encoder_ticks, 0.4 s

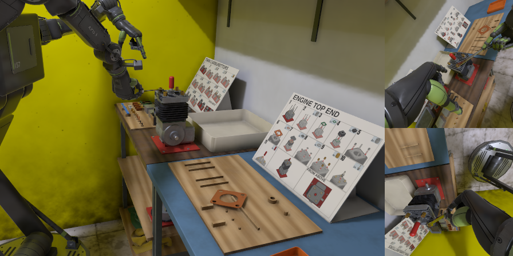R joints 126 15 -138 108 134 -12 170, 483 57 260, 39 88 -26, -18 -21 -96, 0, tips 15 45 123, 17 53 125, 7 45 63, -10 43 55, -22 42 51. L joints 103 73 -78 128 83 -81 45, 410 251 355, 0 -1 -100, -98 21 0, 72, tips 15 12 123, 15 -105 124, 6 -44 75, -10 -40 66, -21 -39 60. Torso joints 471. Base. Camera 705 -1100 559, -2 94 -35, 100 4 4
3479,2219,473,3273,3578,1917,3977,0,15,45,123,17,53,125,7,45,63,-10,43,55,-22,42,51,3225,2874,1165,3508,2992,1132,2564,72,15,12,123,15,-105,124,6,-44,75,-10,-40,66,-21,-39,60,471,0,0,2048

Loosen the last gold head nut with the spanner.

3394,2283,572,3198,3570,1776,3858,0,23,77,104,22,27,111,7,45,62,-10,43,55,-22,42,51,3224,2873,1164,3506,2991,1132,2563,72,15,12,123,15,-106,124,6,-43,75,-10,-40,66,-21,-39,61,471,0,0,2048
